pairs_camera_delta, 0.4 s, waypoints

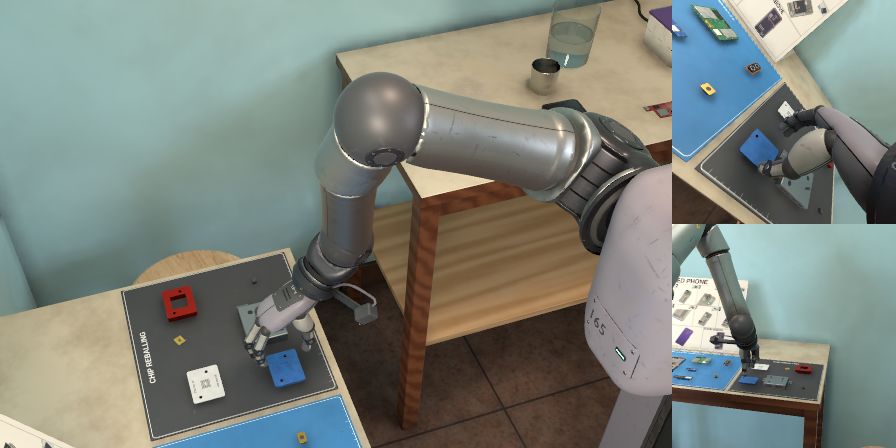R -72 176 1189, 1 71 70, -95 23 -22, 50, tips 13 8 105, 19 71 105, 5 70 105, -8 34 56. Base. Camera 1009, -1 -71 -70

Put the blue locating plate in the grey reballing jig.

position x=+0 y=+9 z=+9 rotation rx=-0.1 ry=-0.1 rz=+0.2 grip=+1 thumb thumb_x=+0 thumb_y=+0 thumb_z=+0 index index_x=+0 index_y=+0 index_z=+0 middle middle_x=+0 middle_y=+1 middle_z=+0 ring ring_x=+0 ring_y=+0 ring_z=+0 | base forward=+0 left=+0 turn_left=+0.0
